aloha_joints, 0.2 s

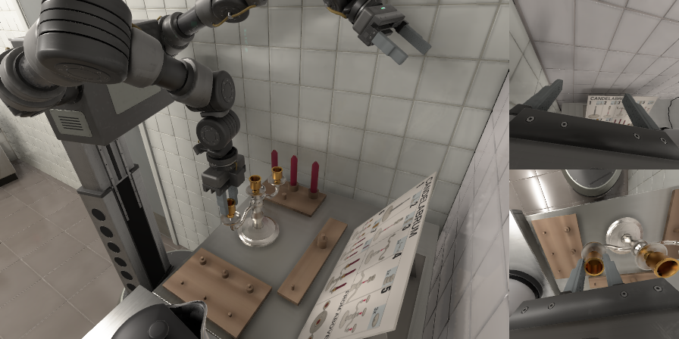R joints 112 22 -129 113 -55 8 -172, 484 -193 1047, 0 0 -100, 19 98 0, 32. L joints 116 -22 131 31 47 2 47, 845 3 1371, 75 -40 -53, -46 -89 2, 110. Torso joints 857. Camera 742 -690 1507, -29 79 -54, 95 31 -5
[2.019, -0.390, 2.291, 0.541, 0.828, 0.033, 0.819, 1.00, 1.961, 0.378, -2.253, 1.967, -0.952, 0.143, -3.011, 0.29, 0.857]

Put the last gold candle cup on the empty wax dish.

[2.021, -0.390, 2.292, 0.539, 0.830, 0.034, 0.820, 1.00, 1.965, 0.368, -2.280, 1.966, -0.925, 0.139, -3.008, 0.20, 0.856]
